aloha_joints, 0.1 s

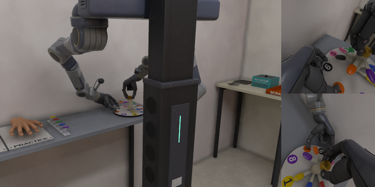R joints 72 25 -81 109 35 -74 -13, 447 -164 818, 0 0 -100, 85 53 0, 23, tips 15 26 125, 24 64 127, 7 64 126, -10 40 66, -22 39 60. L joints 2 73 -141 45 -145 -36 -67, 501 -101 744, -45 -56 -70, -77 64 -1, 47, tips 17 -5 123, 15 -89 124, 6 -43 74, -10 -40 66, -21 -39 60. Torso joints 557. Base. Camera -788 551 1213, 81 -52 -26, -54 -84 1
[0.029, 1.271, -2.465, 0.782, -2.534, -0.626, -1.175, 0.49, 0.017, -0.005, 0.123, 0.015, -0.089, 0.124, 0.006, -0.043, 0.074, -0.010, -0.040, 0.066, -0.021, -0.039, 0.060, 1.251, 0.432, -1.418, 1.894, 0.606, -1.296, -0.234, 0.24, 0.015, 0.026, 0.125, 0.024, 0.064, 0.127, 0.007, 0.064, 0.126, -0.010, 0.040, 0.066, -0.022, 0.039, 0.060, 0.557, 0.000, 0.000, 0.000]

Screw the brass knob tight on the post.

[0.021, 1.260, -2.475, 0.770, -2.538, -0.617, -1.167, 0.55, 0.012, -0.002, 0.122, 0.011, -0.095, 0.123, 0.006, -0.043, 0.074, -0.010, -0.041, 0.066, -0.021, -0.039, 0.060, 1.266, 0.352, -1.437, 1.932, 0.436, -1.310, -0.092, 0.06, 0.017, 0.051, 0.117, 0.022, 0.050, 0.122, 0.006, 0.054, 0.121, -0.010, 0.040, 0.064, -0.021, 0.039, 0.058, 0.556, 0.000, 0.000, 0.000]
